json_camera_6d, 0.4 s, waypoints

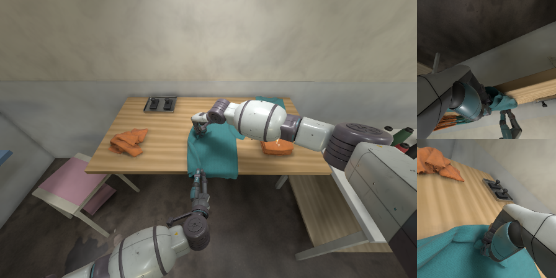R -48 -30 896, -3 65 76, -66 -59 47, 0, tips 20 45 154, 29 62 155, 5 59 154. L -47 157 736, -8 -91 42, -25 -39 -89, 0, tips 18 -49 154, 31 -59 154, 6 -63 156. Base. Head 0 48. Camera 672, 0 -67 -74
{"right": {"position": [-0.048, -0.030, 0.896], "rotation": [-0.751, 0.490, -0.442, -0.659, -0.586, 0.471], "gripper": 0.000, "thumb": [0.020, 0.045, 0.154], "index": [0.029, 0.062, 0.155], "middle": [0.005, 0.059, 0.154]}, "left": {"position": [-0.047, 0.157, 0.736], "rotation": [-0.965, 0.172, 0.197, -0.250, -0.387, -0.887], "gripper": 0.000, "thumb": [0.018, -0.049, 0.154], "index": [0.031, -0.059, 0.154], "middle": [0.006, -0.063, 0.156]}, "base": [0.000, 0.000, 0.000], "head": [0.000, 0.837]}

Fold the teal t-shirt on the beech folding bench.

{"right": {"position": [-0.044, -0.040, 0.888], "rotation": [-0.751, 0.490, -0.442, -0.659, -0.586, 0.471], "gripper": 0.000, "thumb": [0.025, 0.076, 0.142], "index": [0.029, 0.042, 0.146], "middle": [0.007, 0.051, 0.149]}, "left": {"position": [-0.046, 0.157, 0.736], "rotation": [-0.965, 0.171, 0.196, -0.249, -0.388, -0.888], "gripper": 0.000, "thumb": [0.025, -0.079, 0.141], "index": [0.028, -0.042, 0.146], "middle": [0.007, -0.051, 0.149]}, "base": [0.000, 0.000, 0.000], "head": [0.000, 0.837]}
